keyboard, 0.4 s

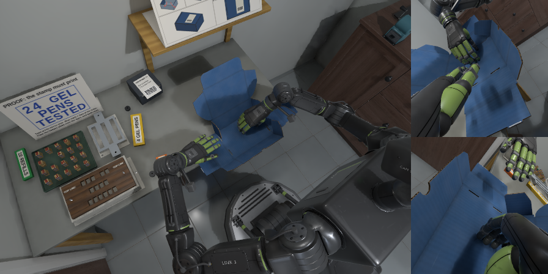R 259 911 451, -1 100 1, -88 0 -47, 61, tips 15 9 124, 21 86 125, 4 84 125, -13 85 122, -28 87 109. L 27 881 286, 12 98 14, -75 18 -63, 29, tips 55 -104 74, 27 -143 97, 4 -154 102, -18 -144 98, -40 -123 85. Base. Camera 1668, 5 91 40, 100 -6 0

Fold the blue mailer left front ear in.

R> x20 thumb -1 -5 1 index 0 -1 0 L> d45 r13 s78 q2 j1
